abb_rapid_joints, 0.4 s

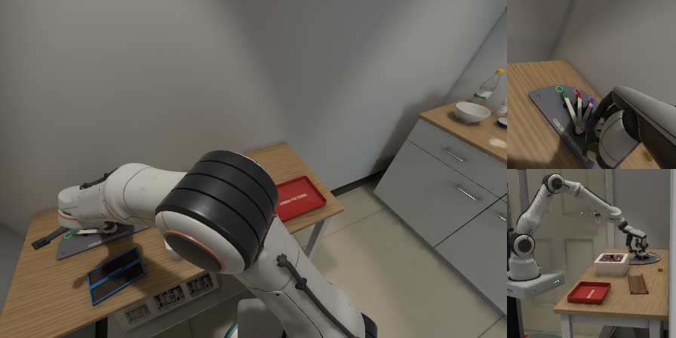R joints -63 28 96 -52 30 53, 423 603 36, 7 1 -100, 79 60 6, 0, tips 24 52 154, 26 79 157, 9 64 89, -15 61 79, -31 59 72. Torso joints 362. Base. Camera 22 154 671, 70 -4 -71, -6 -100 0
MoveAbsJ [-63.3,27.7,96.3,-52.5,30.1,53.5], vmax, fine, tool0;
g_MoveTo 0.0;
Set_thumb [24.3,52.0,154.5];
Set_index [26.3,79.2,156.8];
Set_middle [9.1,64.2,89.1];
Set_ring [-14.6,61.0,79.1];
Set_little [-31.1,59.4,71.8];
Set_torso [362.0];
Set_base [0.0,0.0,0.0];

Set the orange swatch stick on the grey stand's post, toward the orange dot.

MoveAbsJ [-63.3,27.9,96.5,-53.0,29.8,54.4], vmax, fine, tool0;
g_MoveTo 0.1;
Set_thumb [25.7,61.3,150.2];
Set_index [27.7,70.6,152.4];
Set_middle [9.1,63.5,89.0];
Set_ring [-14.9,61.5,78.7];
Set_little [-30.4,59.3,71.8];
Set_base [-0.1,0.1,0.0];
